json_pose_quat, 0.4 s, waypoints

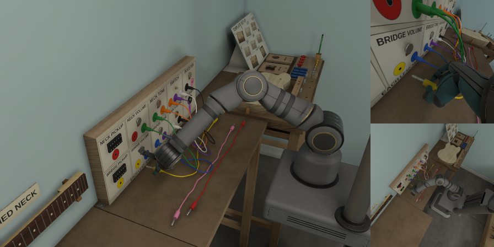R 560 153 38, 47 8 -88, 1 -100 -8, 4, tips 15 26 90, 16 47 92, 5 38 53. Base. Camera 75 902 797, 38 -76 -53, -90 -43 -2
{"arm": {"position": [0.560, 0.153, 0.038], "rotation": [0.042, -0.970, 0.003, -0.240], "gripper": 0.004, "thumb": [0.015, 0.026, 0.090], "index": [0.016, 0.047, 0.092], "middle": [0.005, 0.038, 0.053]}, "base": [0.000, 0.000, 0.000]}

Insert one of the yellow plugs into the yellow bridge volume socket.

{"arm": {"position": [0.573, 0.153, 0.034], "rotation": [0.036, -0.969, 0.019, -0.242], "gripper": 0.000, "thumb": [0.017, 0.040, 0.084], "index": [0.019, 0.034, 0.082], "middle": [0.005, 0.037, 0.053]}}
